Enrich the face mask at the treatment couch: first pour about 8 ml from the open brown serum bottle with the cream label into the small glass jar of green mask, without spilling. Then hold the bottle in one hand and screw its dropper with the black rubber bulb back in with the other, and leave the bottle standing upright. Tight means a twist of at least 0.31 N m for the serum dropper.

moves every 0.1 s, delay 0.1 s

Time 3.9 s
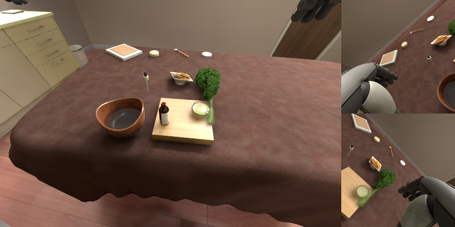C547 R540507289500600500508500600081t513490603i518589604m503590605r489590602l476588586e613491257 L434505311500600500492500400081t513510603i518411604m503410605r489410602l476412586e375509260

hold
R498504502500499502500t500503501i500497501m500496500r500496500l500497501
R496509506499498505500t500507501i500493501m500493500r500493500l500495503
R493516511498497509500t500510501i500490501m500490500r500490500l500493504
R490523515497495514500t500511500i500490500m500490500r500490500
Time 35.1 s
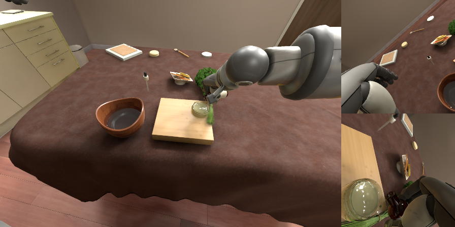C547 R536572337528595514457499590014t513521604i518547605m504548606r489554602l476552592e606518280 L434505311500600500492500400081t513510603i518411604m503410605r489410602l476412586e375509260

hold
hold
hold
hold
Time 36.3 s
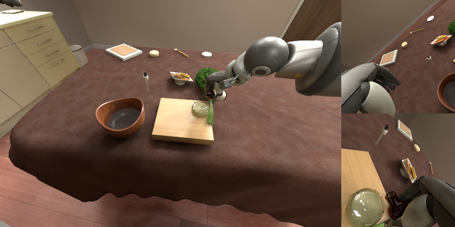C547 R534571336496600498458500591014t513521604i518547605m504548606r489554602l476552592e613521273 L435505311500600500492500400053t513494604i518429605m503428605r490428602l477423591e375509261

R486491496494503517500 L512518520t500498500i500502500m500503500r500502500l501500500
R482488495494503517500 L516525528t500495500i500503500m500503500r500502500l501500500
R479488494494503517500 L519529532t499505500m500502500l500502500
R477488494495504517500 L520530534
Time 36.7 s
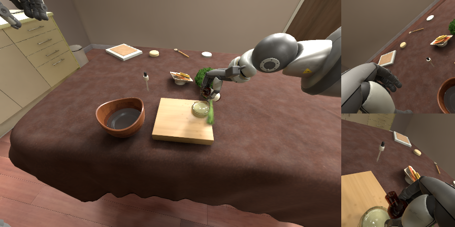C547 R526566334470595490462498592014t513521604i518547605m504548606r489554602l476552592e614524272 L440514321500600500492500400042t513486604i518432605m503431605r490431602l478427592e378510267

R477491493495504517500 L520531535t500503500
R477494493495504517500e499506502 L521531535e512503521
R477498493494504517500 L521531534
R477500493494503517500 L521530534
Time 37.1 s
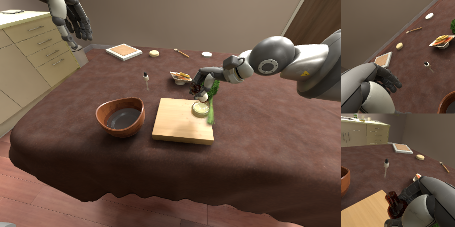C547 R515562331446583485468496595014t513521604i518547605m504548606r489554602l476552592e613527273 L449527336500600499492499400044t513489604i518433605m504432605r490432602l477430592e384512277

R477503494495504517500r500498499l500498499 L521531535
R476506494495504517500 L521531535
R476509493495504517500 L520531534
R476510493495504517500m499497499 L520531534e521508522
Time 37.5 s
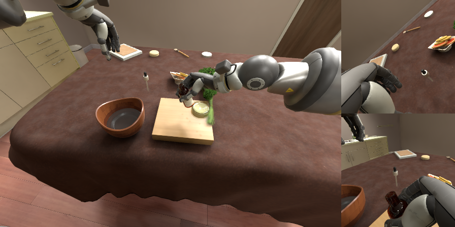C547 R504564328426565482475497597014t513521604i518547605m504547606r489553602l476551591e611535275 L459541351500600499492499400044t513489604i518433605m504432605r490432602l477430592e392516288

R476511492495504517500 L521531534e523507522
R477511492495503516500 L521531534e524510522
R481509494495503514500 L520530533e525512520
R486506497496503511500 L518527530e524511517
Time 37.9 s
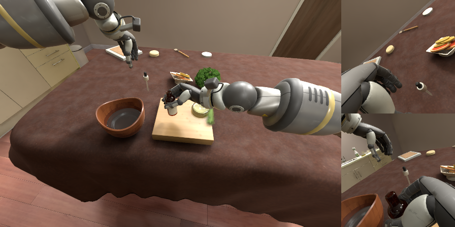C547 R494568325412544482480499598014t513521604i518547605m503547606r489553602l476551591e607551275 L468555366500600499492499400044t513489604i518433605m504432605r490432602l477430592e403520298

R493503497 L513518521
L508513513
R500500500500500500500 L504506507
R500500500 L501502502
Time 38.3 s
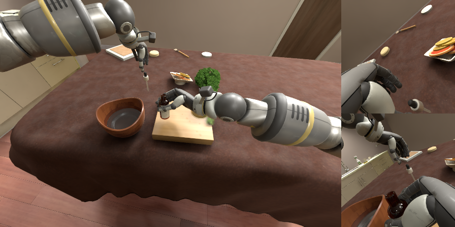C547 R491569324409537483482500598014t513521604i518547605m503547606r489553602l476551591e606556274 L473563375500600500492500400044t513489604i518433605m504432605r490432602l477430592e409523302

hold
hold
L499505500
L498510500
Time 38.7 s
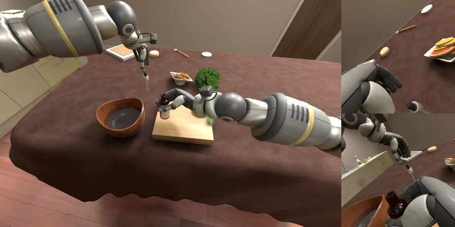C547 R491569324408537483482500598014t513521604i518547605m503547606r489553602l476551591e606556274 L473563375500600500492500400044t513489604i518433605m504432605r490432602l477430592e409524302

L498514501
L499515501
L500516500
L500516499
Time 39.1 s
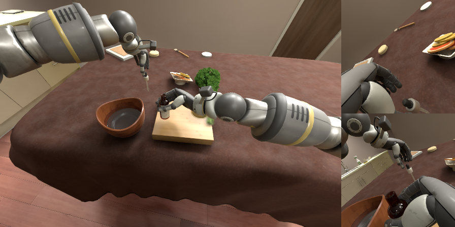C547 R491569324408537483482500598014t513521604i518547605m503547606r489553602l476551591e606556274 L472569375500600500492500400044t513489604i518433605m504432605r490432602l477430592e408527301

Rt498508498m501497498l501499500 L500514500
L500512500
L500507500
hold
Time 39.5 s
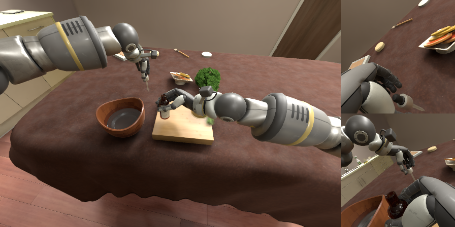C547 R491569324408537483482500598014t513521604i518547605m504547606r489553602l476552592e606556274 L472575375500600500492500400044t513489604i518433605m504432605r490432602l477430592e408530301

hold
L500500500t500498500i500502500m500501500r500502500l500501500
L500501501t500496500i500504500m500504500r500505500l500505500
Lt500495500i500505500m500505500r500505500
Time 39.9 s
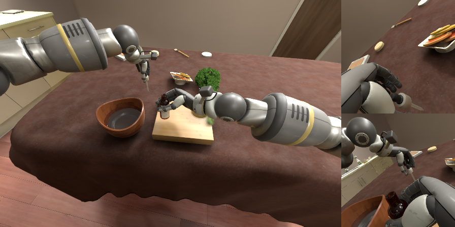C547 R491569324408537483482500598014t513521604i518547605m504547606r489553602l476552592e606556274 L472575375500600500492500400042t513488604i518434605m504433605r490433602l477431592e408530302

Lt500496500i500505500m500504500r500505500l500504500
Lt500496500i500505500m500504500r500505500l500505500
Lt500496500i500505500m500504500r500505500
Li500505500m500504500r500505500l500505500
